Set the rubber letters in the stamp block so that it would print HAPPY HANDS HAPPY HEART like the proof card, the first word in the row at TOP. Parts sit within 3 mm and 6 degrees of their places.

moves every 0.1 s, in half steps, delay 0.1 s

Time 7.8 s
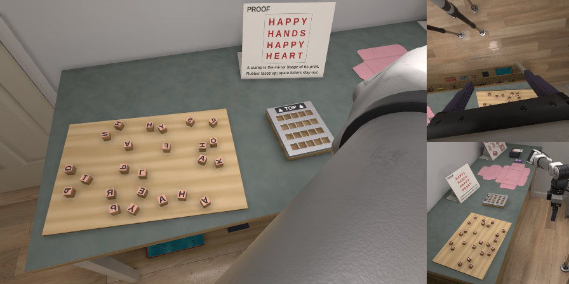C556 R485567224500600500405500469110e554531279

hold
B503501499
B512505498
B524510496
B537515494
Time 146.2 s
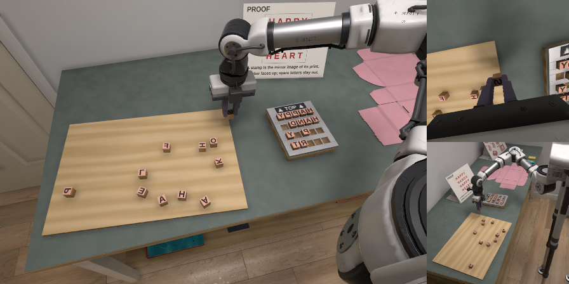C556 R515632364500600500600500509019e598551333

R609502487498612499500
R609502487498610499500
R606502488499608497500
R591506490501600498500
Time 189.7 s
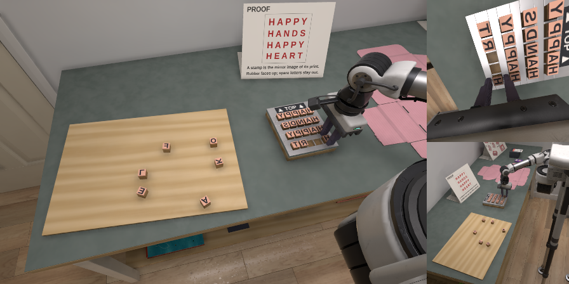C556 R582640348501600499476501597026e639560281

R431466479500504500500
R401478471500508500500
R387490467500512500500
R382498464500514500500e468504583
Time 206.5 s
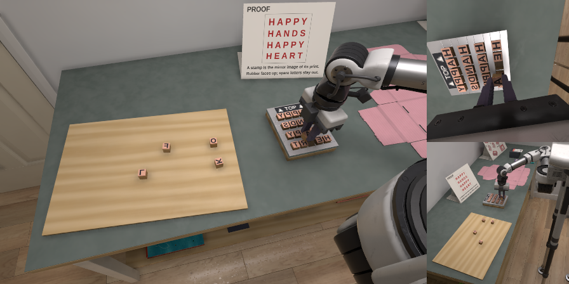C556 R566634345499600500530500405019e635555290

R516510500
R504506500
hold
hold
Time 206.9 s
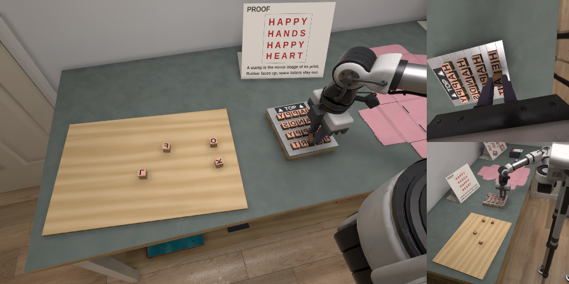C556 R570635345500600501524500403019e636555287

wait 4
R500506500
R499512497
R499514497
R500512500
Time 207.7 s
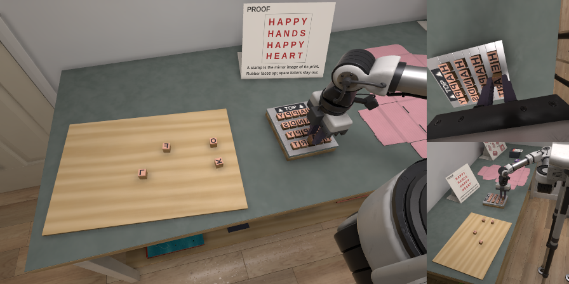C556 R570637345500600500524500403019e637556287

R500512500
R500512500
R500512500
R500512500
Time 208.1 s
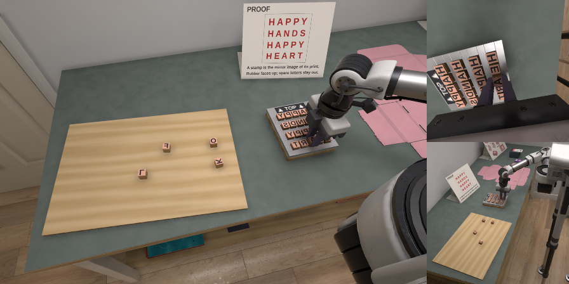C556 R570640345500600500524500403019e637557287

R500512500
R500510500
hold
hold
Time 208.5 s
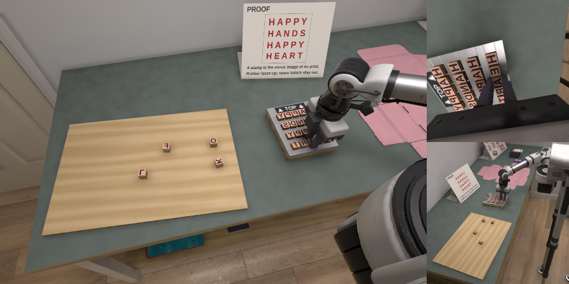C556 R570642345500600501524500403019e637558288

hold
R500502500500500500510
R500502500500500500507
hold
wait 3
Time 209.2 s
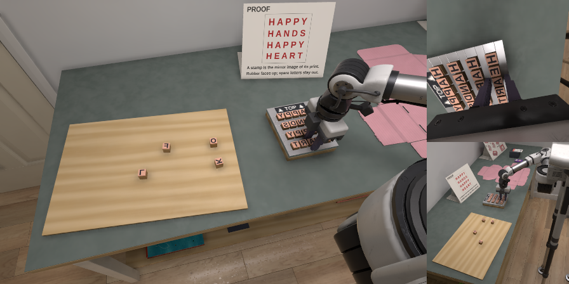C556 R570642345500600501524500403029e637559288

hold
hold
hold
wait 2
R500482500
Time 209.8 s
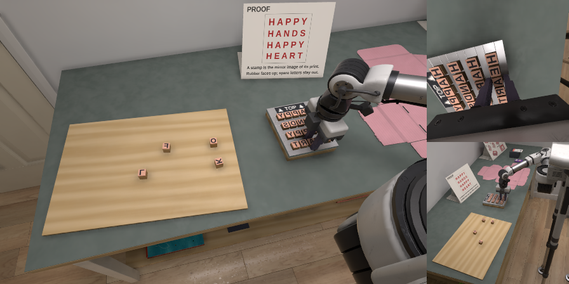C556 R570642345500600501524500403026e637559288

R500462500
R499436495
R498418487500500500519
R494408471
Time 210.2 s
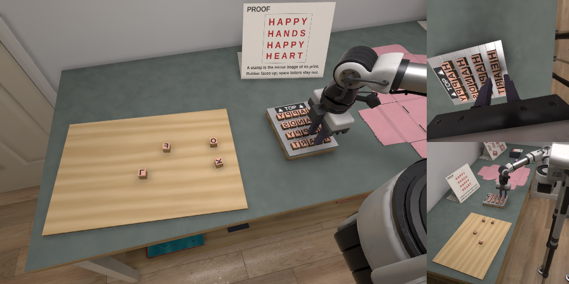C556 R570632344500600501524501403026e637554286

R490410457498500499540
R490426453498500499540e501466459
R492446458498500499540
R494468471499500502540
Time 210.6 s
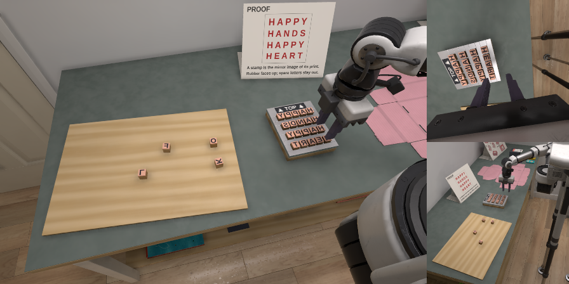C556 R568615336501600501524501403043e636545278

R497484482499500502540
R498494492499500502540
R499498497498500499531
hold
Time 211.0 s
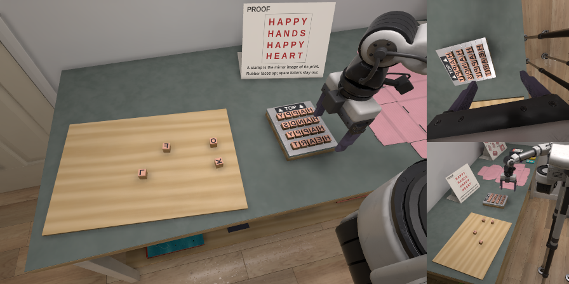C556 R567612333500600500524500403100e637543274

R502500501500500500500
hold
hold
hold
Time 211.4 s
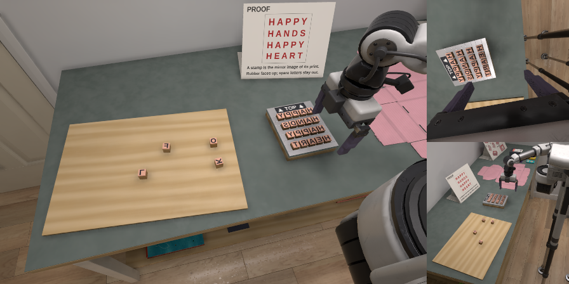C556 R568612333500600500524500403110e637543274

hold
hold
hold
hold
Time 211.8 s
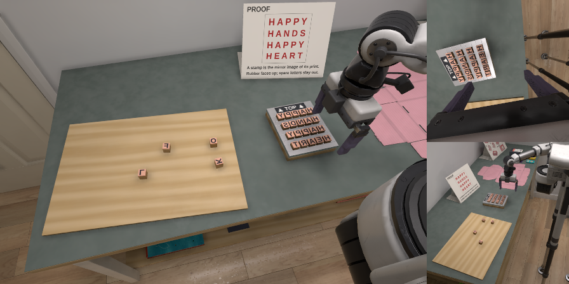C556 R568612333500600500524500403110e637543274

hold
hold
hold
hold
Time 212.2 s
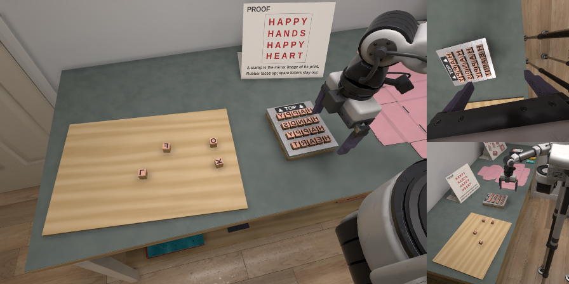C556 R568612333500600500524500403110e637543274

done
